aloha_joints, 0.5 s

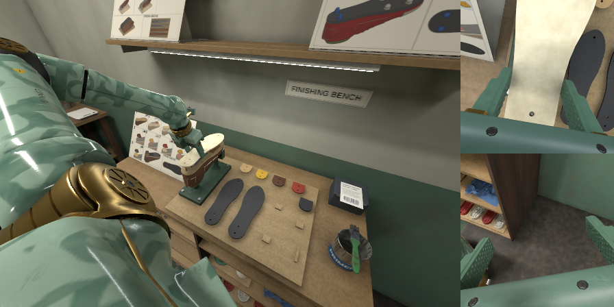R joints -44 48 28 106 125 -53 98, 310 -425 66, 60 53 -61, 77 -60 24, 110. L joints 35 116 -55 116 105 -52 -132, 329 565 219, 29 11 -95, 39 -92 1, 59. Torso joints 365. Base. Head 52 37. Camera 110 68 615, 49 62 -61, 78 -62 0
[0.612, 2.026, -0.962, 2.022, 1.835, -0.910, -2.308, 0.54, -0.775, 0.846, 0.490, 1.852, 2.178, -0.916, 1.711, 1.00, 0.365, 0.000, 0.000, 0.000, 0.900, 0.653]

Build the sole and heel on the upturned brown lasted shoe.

[0.605, 2.009, -0.986, 2.020, 1.791, -0.880, -2.297, 0.41, -0.776, 0.846, 0.490, 1.852, 2.179, -0.917, 1.710, 1.00, 0.365, 0.000, 0.000, 0.000, 0.899, 0.654]
